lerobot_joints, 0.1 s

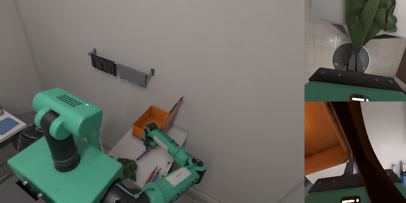R joints 70 22 -89 88 71 -83 78, 591 -47 21, 0 1 -100, -19 -98 -1, 12. L joints 63 14 -111 138 -137 99 -51, 244 22 31, 20 -2 -98, 2 -100 2, 2. Torso joints 652. Base. Camera -135 -372 1063, 72 34 -61, 49 -86 10
{"right_j1.pos": 69.8, "right_j2.pos": 21.6, "right_j3.pos": -88.7, "right_j4.pos": 87.8, "right_j5.pos": 71.1, "right_j6.pos": -82.7, "right_j7.pos": 77.8, "right_grip.pos": 11, "left_j1.pos": 63.0, "left_j2.pos": 13.6, "left_j3.pos": -110.5, "left_j4.pos": 138.2, "left_j5.pos": -136.9, "left_j6.pos": 99.3, "left_j7.pos": -51.2, "left_grip.pos": 2, "t1.pos": 652.3, "forward.pos": 0.0, "left.pos": 0.0, "turn_left.pos": 0.0}

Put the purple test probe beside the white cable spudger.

{"right_j1.pos": 69.9, "right_j2.pos": 21.6, "right_j3.pos": -88.5, "right_j4.pos": 87.3, "right_j5.pos": 71.3, "right_j6.pos": -82.9, "right_j7.pos": 78.2, "right_grip.pos": 7, "left_j1.pos": 63.0, "left_j2.pos": 13.6, "left_j3.pos": -110.5, "left_j4.pos": 138.2, "left_j5.pos": -136.9, "left_j6.pos": 99.3, "left_j7.pos": -51.2, "left_grip.pos": 0, "t1.pos": 652.3, "forward.pos": 0.0, "left.pos": -0.2, "turn_left.pos": 0.0}
